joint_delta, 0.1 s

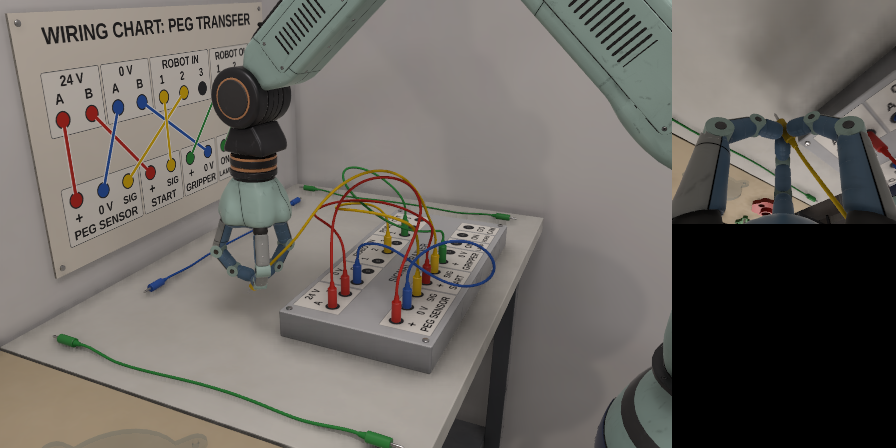R joints 7 28 96 4 46 164, 505 -57 64, 2 2 -100, -99 -12 -2, 8, tips 0 -10 130, 12 5 132, -12 5 132. Torso joints 255. Base. Camera 139 612 436, 33 -87 -36, -94 -35 -1

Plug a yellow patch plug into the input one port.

R500500500500499500492t500503498i489496493m511496493
